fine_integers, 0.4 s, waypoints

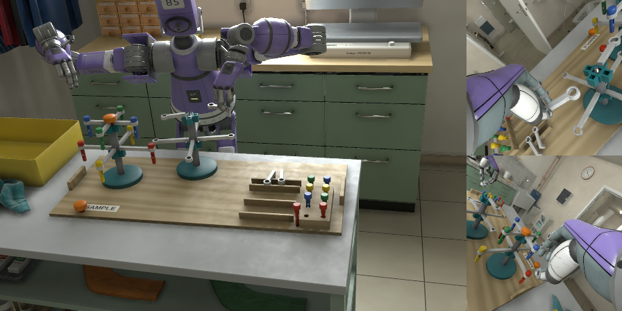R 348 -351 304, 31 21 -93, 76 53 37, 22, tips 15 29 124, 24 66 126, 6 65 126, -10 40 66. L 464 185 253, -2 1 -100, -91 41 2, 6, tips 15 -36 124, 24 -57 125, 6 -57 125, -10 -43 56. Base. Camera 2021 410 934, -87 -12 -48, -9 99 -9
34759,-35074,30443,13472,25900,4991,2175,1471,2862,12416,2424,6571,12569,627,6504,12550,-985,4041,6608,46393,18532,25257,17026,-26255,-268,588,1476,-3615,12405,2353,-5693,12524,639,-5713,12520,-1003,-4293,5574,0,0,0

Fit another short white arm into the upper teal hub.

34755,-35076,30442,13472,25899,4994,2195,1483,2866,12419,2422,6577,12568,674,6545,12547,-979,4025,6531,44199,12556,28233,10450,-29480,-474,0,1696,-5546,11696,2183,-4745,12151,515,-4769,12009,-1001,-4296,5567,5,0,1
